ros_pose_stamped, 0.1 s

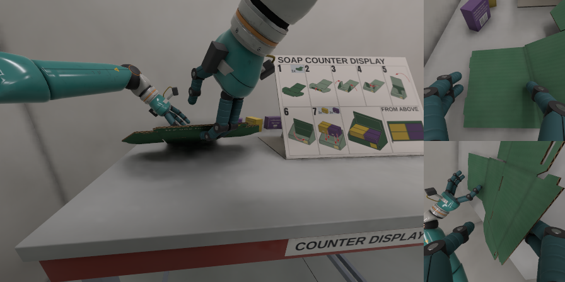R 474 66 119, 51 51 -69, -49 -48 -73, 66, tips 0 -42 146, 12 41 146, -12 41 146. L 706 175 34, 30 -61 -74, -95 -29 -15, 106, tips 0 63 146, 12 -61 147, -12 -60 146. Base. Head 7 19. Camera 196 11 161, 94 11 -32, 12 -99 0
right_pose: {position: {x: 0.4737, y: 0.0658, z: 0.1194}, orientation: {x: -0.849, y: 0.352, z: -0.150, w: 0.365}}
right_gripper: {position: 0.0661}
right_thumb: {thumb_x: 0.0000, thumb_y: -0.0420, thumb_z: 0.1457}
right_index: {index_x: 0.0115, index_y: 0.0410, index_z: 0.1465}
right_middle: {middle_x: -0.0115, middle_y: 0.0413, middle_z: 0.1465}
left_pose: {position: {x: 0.7055, y: 0.1751, z: 0.0343}, orientation: {x: 0.733, y: -0.575, z: 0.329, w: 0.156}}
left_gripper: {position: 0.1063}
left_thumb: {thumb_x: 0.0000, thumb_y: 0.0626, thumb_z: 0.1457}
left_index: {index_x: 0.0115, index_y: -0.0612, index_z: 0.1466}
left_middle: {middle_x: -0.0115, middle_y: -0.0603, middle_z: 0.1464}
base: {forward: 0.0000, left: 0.0000, turn_left: 0.000}
head: {pan: 0.120, tilt: 0.328}

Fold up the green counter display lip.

right_pose: {position: {x: 0.4738, y: 0.0658, z: 0.1193}, orientation: {x: -0.849, y: 0.352, z: -0.150, w: 0.365}}
right_gripper: {position: 0.0658}
right_thumb: {thumb_x: 0.0000, thumb_y: -0.0423, thumb_z: 0.1458}
right_index: {index_x: 0.0115, index_y: 0.0407, index_z: 0.1465}
right_middle: {middle_x: -0.0115, middle_y: 0.0416, middle_z: 0.1465}
left_pose: {position: {x: 0.7055, y: 0.1751, z: 0.0303}, orientation: {x: 0.733, y: -0.575, z: 0.329, w: 0.156}}
left_gripper: {position: 0.1070}
left_thumb: {thumb_x: 0.0000, thumb_y: 0.0632, thumb_z: 0.1454}
left_index: {index_x: 0.0115, index_y: -0.0610, index_z: 0.1462}
left_middle: {middle_x: -0.0115, middle_y: -0.0607, middle_z: 0.1464}
base: {forward: 0.0000, left: -0.0001, turn_left: 0.000}
